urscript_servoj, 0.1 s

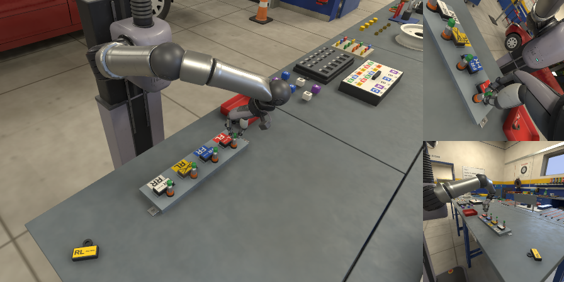R joints 113 -1 52 63 148 103 28, 451 22 924, 0 0 -100, -94 -34 0, 4, tips 12 31 105, 20 47 106, 5 48 105, -9 36 47. Torso joints 714. Base. Camera 852 -548 1524, -49 55 -68, 72 69 4
servoj([1.9731, -0.0192, 0.9074, 1.0935, 2.5776, 1.8057, 0.4899])
rq_move(242)
set_thumb([0.012, 0.031, 0.105])
set_index([0.020, 0.047, 0.106])
set_middle([0.005, 0.048, 0.105])
set_ring([-0.009, 0.036, 0.047])
set_torso([0.714])
set_base([0.000, 0.000, 0.0000])

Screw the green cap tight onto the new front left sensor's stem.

servoj([1.9338, 0.1633, 0.9922, 1.1825, 2.6761, 1.6134, 0.9961])
rq_move(255)
set_thumb([0.015, 0.042, 0.101])
set_index([0.019, 0.040, 0.104])
set_middle([0.005, 0.044, 0.103])
set_base([0.000, 0.000, 0.0001])
